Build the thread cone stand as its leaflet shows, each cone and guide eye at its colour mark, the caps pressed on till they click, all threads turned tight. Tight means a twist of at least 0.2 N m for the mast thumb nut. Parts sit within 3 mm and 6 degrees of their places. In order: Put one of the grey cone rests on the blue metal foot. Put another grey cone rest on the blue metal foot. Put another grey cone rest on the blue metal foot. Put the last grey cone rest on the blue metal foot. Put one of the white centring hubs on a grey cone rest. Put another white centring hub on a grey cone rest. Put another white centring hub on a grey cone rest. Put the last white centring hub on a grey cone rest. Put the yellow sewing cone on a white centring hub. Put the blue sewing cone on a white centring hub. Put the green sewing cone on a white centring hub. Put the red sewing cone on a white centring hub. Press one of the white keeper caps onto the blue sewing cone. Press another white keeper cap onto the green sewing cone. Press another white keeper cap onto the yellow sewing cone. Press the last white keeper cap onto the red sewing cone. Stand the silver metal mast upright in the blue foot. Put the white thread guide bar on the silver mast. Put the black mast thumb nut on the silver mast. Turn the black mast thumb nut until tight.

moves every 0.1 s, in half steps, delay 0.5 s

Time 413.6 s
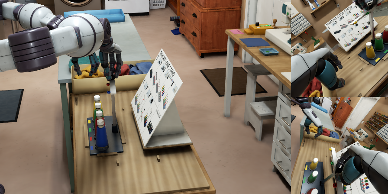C523 R462663689501600500544500590017t522538653i534577654m509576655e420592557 L422691768500600499400500506036t522470654i534414655m509414655e304627839

R500500500500518500500t502523492m499488495
R500500500500522500500t502524492i498488496
R499500498500524500500t503527490i498487495m499486493
R499500498500526500500t505530489i497485495m499484493e496478508
R499500498500526500500t506532488m499483492
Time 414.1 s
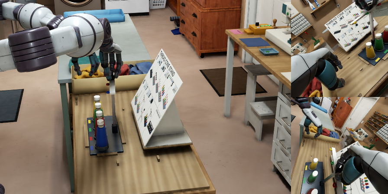C523 R462663689501600500545500589016t522539653i534576654m509575655e420592557 L422691768500600499400500506036t522470654i534414655m509414655e304627839

R500500500500524500500t508531488m499482492
R502500499500522500500
R500500497500518500500
R499500498499514498500
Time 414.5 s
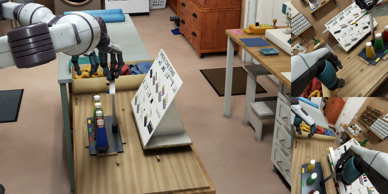C523 R462663689500600500559500581015t519540653i534575654m509576655e419590558 L422691768500600499400500506036t522470654i534414655m509414655e304627839

R500500500499510498500t511532488
R502500499498510501500
R502500499500510500500
R500500497500510500500t513532488m499480491e499492506
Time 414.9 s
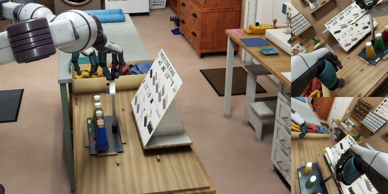C523 R462663689500600500571500570015t516540653i534574654m509577655e419587559 L422691768500600499400500506036t522470654i534414655m509414655e304627839

R500500497500508500500e498490504
R500500497500508500500
R500500500500510500500t514532488m497479490
R500500500500510500500
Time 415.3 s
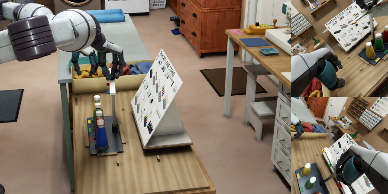C523 R462663690500600500576500565015t516540653i534574654m509578656e419586561 L422691768500600499400500506036t522470654i534414655m509414655e304627839

R502502499500510500500
R500502497500512500500
R500502497500516500500
R502502499500520500500
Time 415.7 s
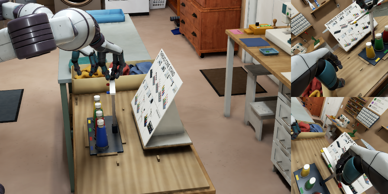C523 R462663689500600500579500561015t516540653i534573654m510578656e419584562 L422691768500600499400500506036t522470654i534414655m509414655e304627839

R502502499500518500500
R500502500500514500500t506530488
R500502497499510498500e500490510
R500502497499510498500
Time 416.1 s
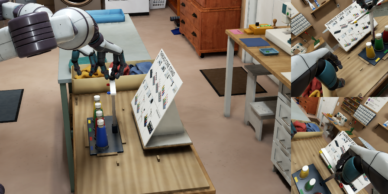C523 R461663689500600500583500556013t523541653i533572654m507578656e419584563 L422691768500600499400500506036t522470654i534414655m509414655e304627839

R500502500500510500500
R500502500500510500500
R502502499500516500500
R502502499500522500500
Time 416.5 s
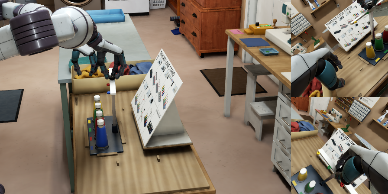C523 R461663690500600500589500546013t522542653i533572654m507577655e420583565 L422691768500600499400500506036t522470654i534414655m509414655e304627839

R500502500500524500500e504486525
R500502497499524498500
R500502497499520498500m501478490
R502502499500514500500
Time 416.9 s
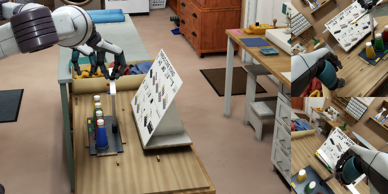C523 R461663689500600500591500541013t521542652i533572654m507578655e420581566 L422691768500600499400500506036t522470654i534414655m509414655e304627839

R502502499500512500500
R500504497500510500500
R500504497500510500500t510529488i498490496m499477488
R502504499500510500500
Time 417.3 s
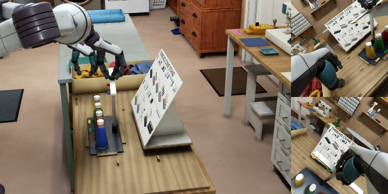C523 R461663690500600500597500526012t519542652i533571654m507578656e421579570 L422691768500600499400500506036t522470654i534414655m509414655e304627839

R500504500500516500500
R500504500498522501500t511530488m497476488
R500504500497524500500e505482532
R500504500499526498500t506527490i498495498
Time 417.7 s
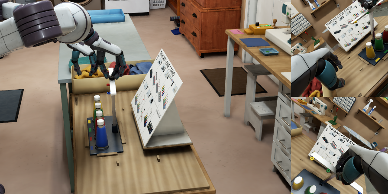C523 R461663689500600500598500519013t519542652i534571653m509579656e422578572 L422691768500600499400500506036t522470654i534414655m509414655e304627839

R500508500499526498500t498522491i498494497m498481492
R502510499498524501500
R502510499498524501500t499523491i499494498
R500510500498524501500
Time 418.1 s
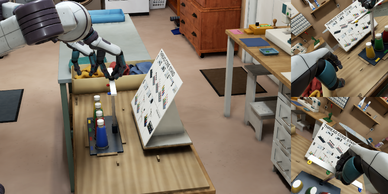C523 R461662689500600500600500507008t526545651i533567652m510579656e422578575 L422691767500600499400500506036t522470654i534414655m509414655e304627839

R499512498498524501500t500520492i500497499m498483493
R499512498498524501500t500515495i500499500m498485495e506496531
Rt500511497i500501501m499487496e503494523
R500512500500506500500t500506498i500504501m499490497
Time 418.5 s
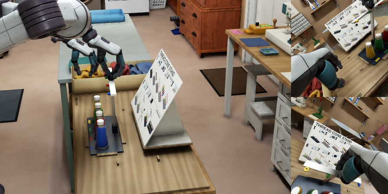C523 R461662689500600500599500490002t525548651i532565651m510576655e423575581 L422691768500600499400500506036t522470654i534414655m509414655e304627839

Rt500502499i501505502m500493498
Rt500499500i501506502m499495499
hold
R500514500
